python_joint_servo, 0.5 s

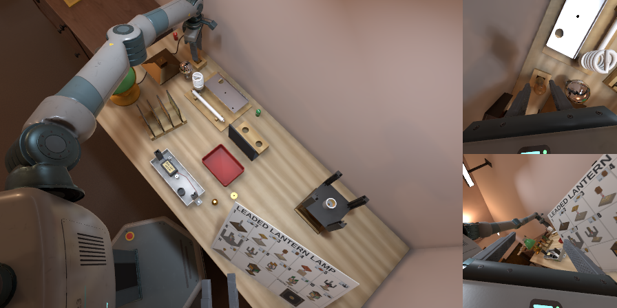R joints -15 17 3 121 -73 76 -15, 366 -83 1034, 13 99 4, 51 -3 -86, 128. L joints 42 64 -44 29 -100 74 -67, 454 848 866, 0 -1 -100, -44 -90 1, 50. Torso joints 852. Base. Camera 382 -32 1927, 10 33 -94, 98 -22 3
right.servo_j([-0.257, 0.296, 0.055, 2.108, -1.281, 1.326, -0.267])
right.gripper.move(0.128)
left.servo_j([0.739, 1.109, -0.774, 0.512, -1.754, 1.291, -1.174])
left.gripper.move(0.050)
torso.move(0.852)
base.move(0.000, 0.000, 0.000)

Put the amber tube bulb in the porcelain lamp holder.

left.servo_j([0.760, 1.069, -0.781, 0.429, -1.765, 1.267, -1.216])
